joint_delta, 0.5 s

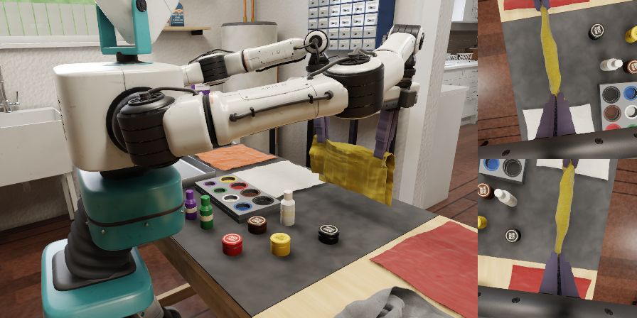R joints 100 24 -85 53 -83 100 -66, 599 -200 188, -1 10 -99, 99 10 0, 2. L joints 99 -1 -80 45 -87 97 -37, 577 -17 187, 2 -13 -99, -99 -11 -1, 2. Torso joints 323. Base. Camera -80 -752 448, 44 84 -31, 88 -47 -3

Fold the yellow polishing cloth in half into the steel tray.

R534552522627532540588498 L528563526641533540590499 B500500500
